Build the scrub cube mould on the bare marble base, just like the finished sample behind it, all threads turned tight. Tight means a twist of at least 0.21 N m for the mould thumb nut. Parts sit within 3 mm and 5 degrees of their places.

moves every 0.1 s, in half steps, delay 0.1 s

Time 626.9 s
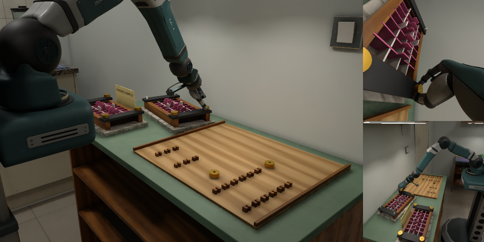C520 R519593550552585505500494600011t515528624i517563626m506545563e464481470

R508498500503516518500t505527490i504473488
R510498501502530534500t504527490i502473488
R512498501503538542500
R514496499508542541500
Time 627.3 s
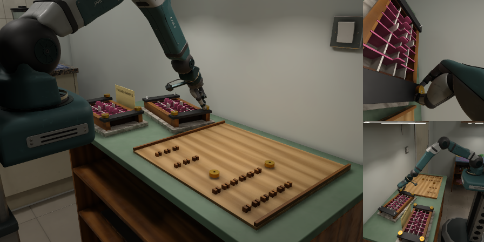C520 R519593550535594499518495598010t514529624i515563625m506545563e465482470

R516496497512544537500
R518498493512544533500
R519498489514542531500
R517498489516544529500t507527490i504475490
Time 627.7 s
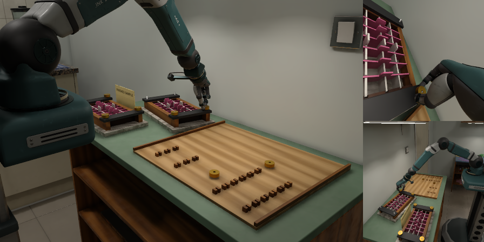C520 R520593551511599500547495588009t514529624i516562625m506545563e467483469

R517500487518544529500
R515500487516540525500
R508500493511526517500i498474488
R506500494
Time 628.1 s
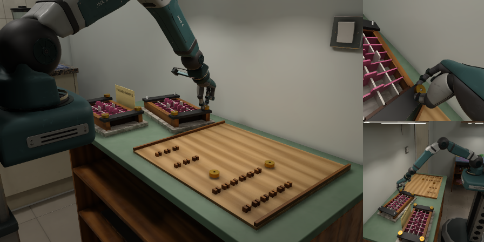C520 R520593550495599510568496573008t514530624i523561626m506545563e468483468

Rt509526490
Rt505526490
R502498496500500500500
hold
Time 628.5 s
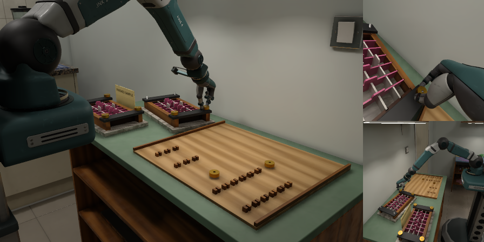C520 R520593551495599510568496573009t513529624i515562625m506545563e468483469

hold
hold
R504498494i505475489
R500500498500500500500
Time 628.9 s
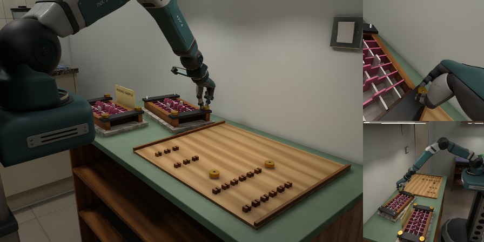C520 R520593551495599510568496573009t513529624i515561625m506545563e467483469

hold
R502498498
hold
R500500500500500500500
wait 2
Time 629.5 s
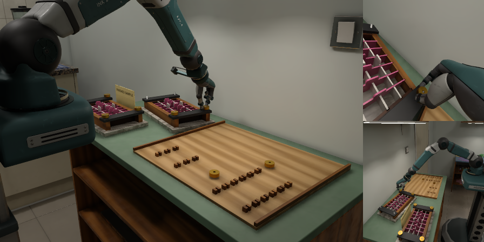C520 R519593551495599510568496573008t512530624i515561625m506545563e467483469

Rt508526490
Rt507522492i504479491
Rt503509498i501491497
Rt500499500i500501500
Rt500497500i499503500
Rt501496500i500504500
Rt502491500i500511500m500499504
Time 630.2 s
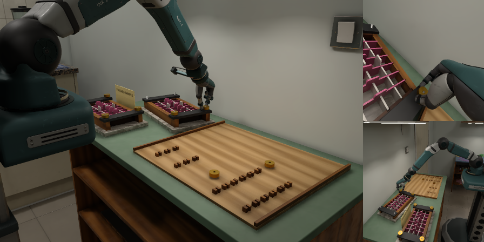C520 R519593551495599510568496573012t511527624i515563625m506545563e467483469

Rt503492500i500511500
R502500498t503495500i500507500m500498508
Rm500499507
Rt501500501m500500506
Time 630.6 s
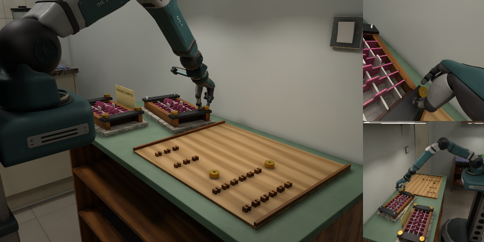C520 R519593551495599510568496573024t514519624i515574625m506543569e467483469

hold
Rm500501502
hold
hold
hold
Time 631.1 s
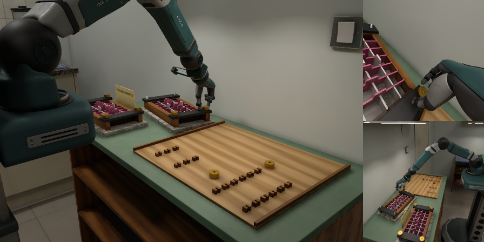C520 R519593551495599510568496573024t515519625i515574625m506544574e467483469

hold
R506480492500504502500t501503499
R513462481t501510498i501493499m500500499
R510454465500506500500t501517497i501486498m500500497
R501460444500506500500t502520495i502481495
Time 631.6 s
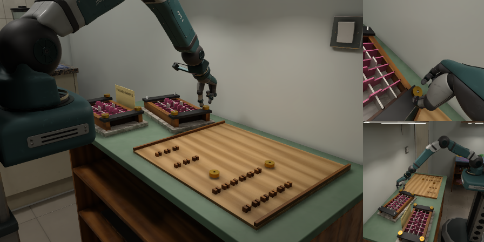C520 R521587547495599510570496571012t516528623i516567624m506544573e467478466

R497474414500510502500t500493501i499505501m500500501
R497490388500514502500
R498500372500516502500
R498502370498516502500t499494501m500500501
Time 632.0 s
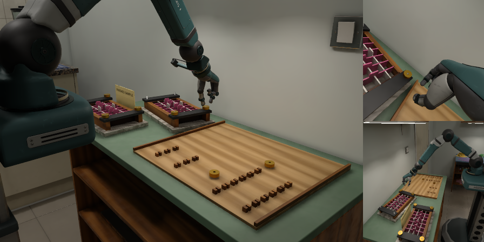C520 R520583526495599511576497565019t516523624i515571625m506544574e466466455

R498500370496516502500
R498500370496516502500
R498500370496516500500
R498502368496516500500
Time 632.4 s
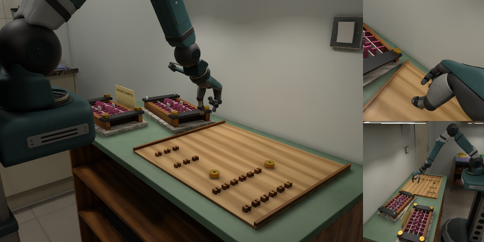C520 R519583500496599511583498555022t515521624i515572625m506544574e465457444

R500502368494516500500
R500502366494518500500
R500500366492518500500
R498500368492518498500
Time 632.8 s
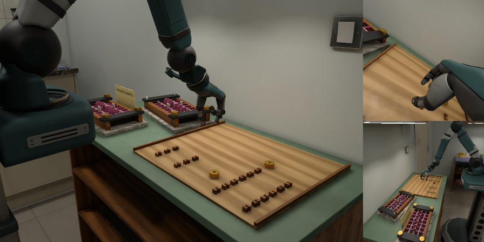C520 R518583473497600508589499545021t515521624i515572625m506544574e465451433

R498502368492518498500
R500506370490518497500
R501526386490516499500
R502546410492512500500
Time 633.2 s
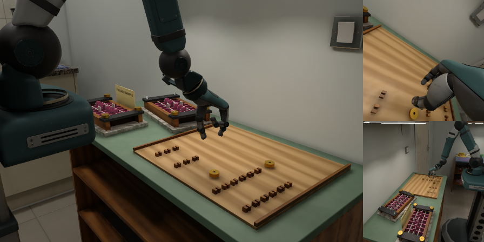C520 R517585448500600503594499533021t515521624i515572625m506544574e466449423

R503552444494508500500
R504544472
R501526488
hold
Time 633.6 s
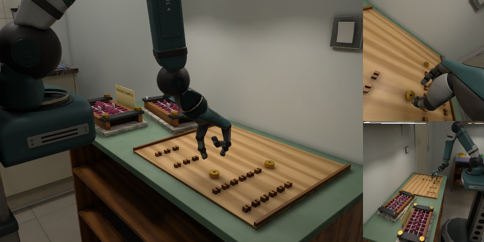C520 R518594441500600501595500530022t515521624i515572625m506544574e474454423

hold
hold
R502518500
R504538500
R504550500
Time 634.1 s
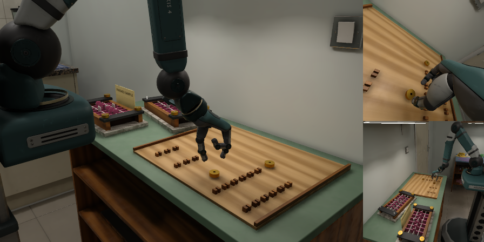C520 R518597441500600500595500530022t515521624i515572625m506544574e478458424

R504548500
R502538500
R500526500
R500514500
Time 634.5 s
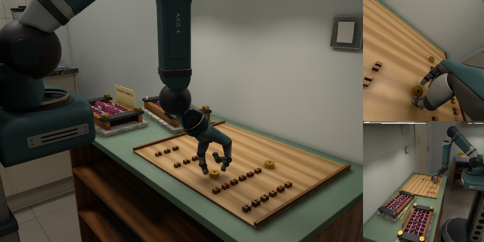C520 R518606441500600500595500530021t515521624i515572625m506544574e485466426

hold
hold
hold
Rt500505500i500496500
hold
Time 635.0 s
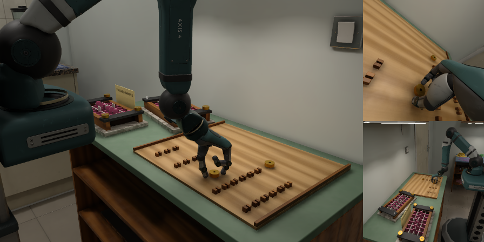C520 R518607441500600500595500530021t515521624i515572625m506544574e486466426

Rt500505500i500496500
Rt500504500i500496500
Rt500504500i500496500
Rt500504500i500496500
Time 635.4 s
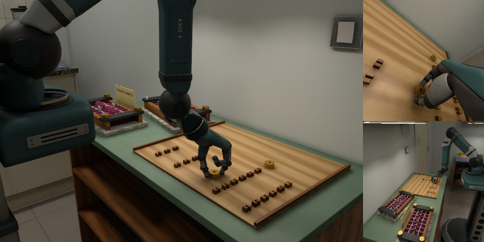C520 R518607441500600500595500530013t515527624i515567625m506544574e486466426

Rt500499500i499500500
Rt500504499i500496499
Rt501508498i501492498m500500497
Rt501512497i502489497
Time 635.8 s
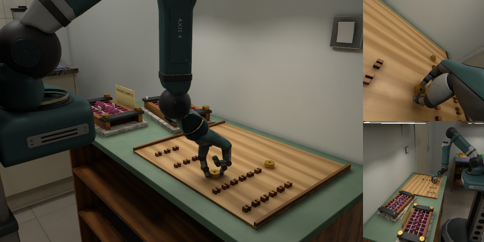C520 R518607441500600500595500530011t515528624i515566625m506544573e486466426

Rm500500497
Rt501511497i502489497m500500497
Ri501489497m500500497
Rm500500497
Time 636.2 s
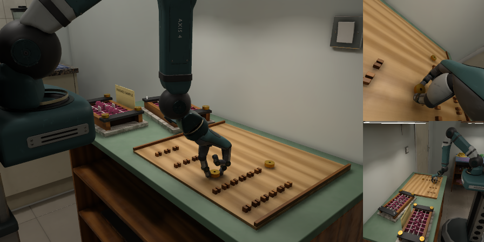C520 R518607441500600500595500530010t515529624i516565625m507544569e486466426

Rm500500497
R500488500
R500468500m500500497
R500442500
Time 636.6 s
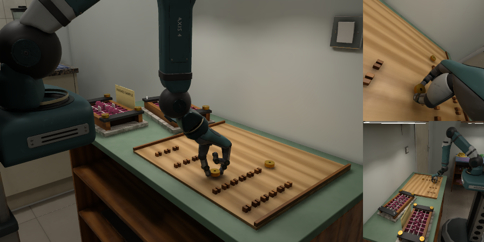C520 R519604441500600500595500530010t515529624i515565625m507544566e483464426

R498418502m500500497
R491412519500494500500
R481418549502488502500
R469442580504482502500t500511497m500501499
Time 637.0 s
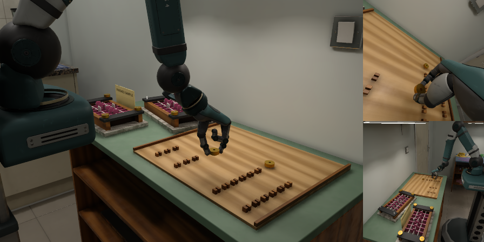C520 R517587445500600501594500534010t515529624i515565625m507544563e468450423

R459472606506478502500
R454494621506474504500
R450502627506472504500
R448502629506474504500
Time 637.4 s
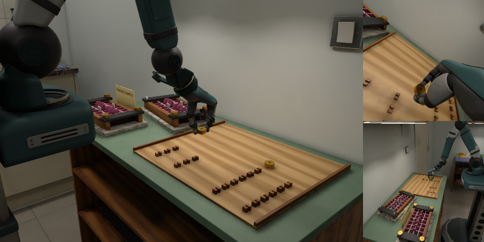C520 R508583467497600504587500550010t515529624i515565625m507545563e461448431

R448502631506474504500
R448502631506474504500
R446502631504474502500
R446502631504474502500
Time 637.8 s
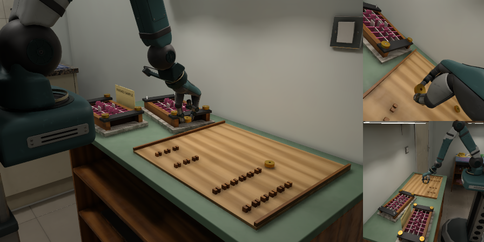C520 R498584493494600505576501565010t515529624i515565625m507545563e457451442

R446502631502474502500
R446502631502474502500
R446502629502476500500
R446502627502476500500
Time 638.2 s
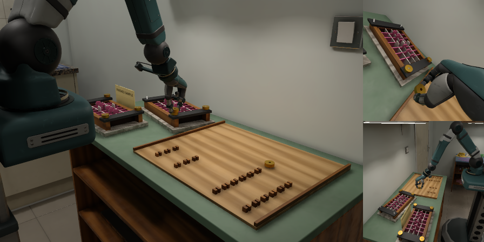C520 R488584519492600504563501578010t515529624i515565625m507545563e453456453

R446502629500476498500
R446502627500476498500
R446502627500476498500
R446502627500476496500
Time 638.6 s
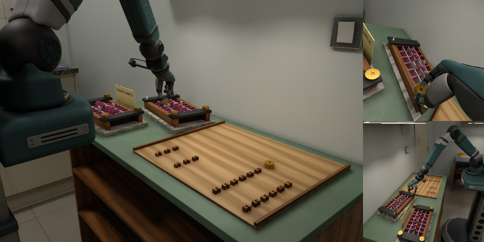C520 R478584545493600502549502587010t515529624i515565625m507545563e449464464

R446502627500476496500
R446502627500478496500
R448502627500478494500
R450504621500478494500
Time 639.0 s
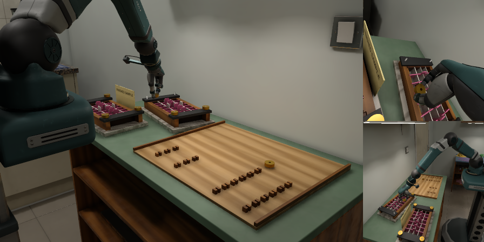C520 R468584570496600500533501594010t515529624i515565625m507545563e444476476

R453504611500480494500
R460502592502484496500
R472502566502488496500
R484502539
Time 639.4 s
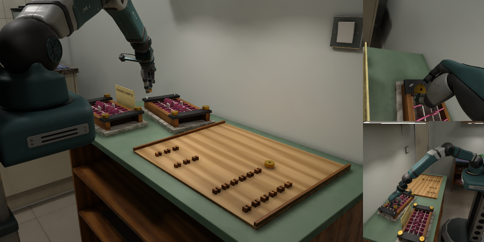C520 R460584590500600499522501598010t515529624i515565625m507545563e441491484

R493502516
hold
hold
R498500500
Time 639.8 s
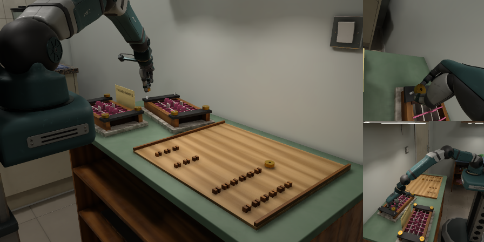C520 R459584592500600500521500598010t515529624i515565625m507545563e440493485

hold
hold
R500500500
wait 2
R500502500
R500506500
R498510500
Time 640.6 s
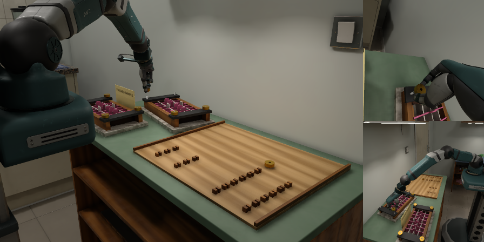C520 R459585592500600500521500598010t515529624i515565625m507545563e440493485

R498512500
R498512500
R500512500
R500512500
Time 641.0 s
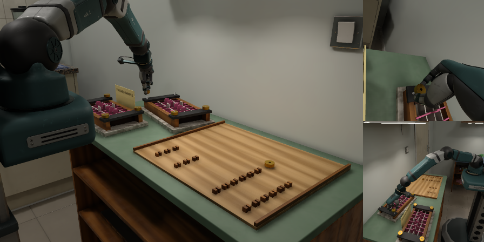C520 R459588592500600500521500598010t515529624i515565625m507545563e440495486

R500512500
R500510500
R500508500
R500506500
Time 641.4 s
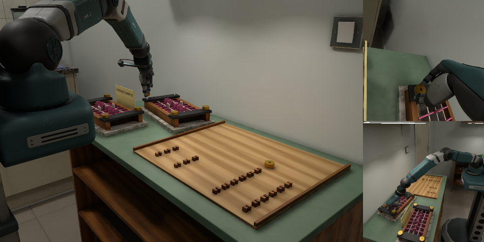C520 R459590592500600500521500598010t515529624i515565625m507545563e440497486

R500506500
R500508500
R500510500
R500508500
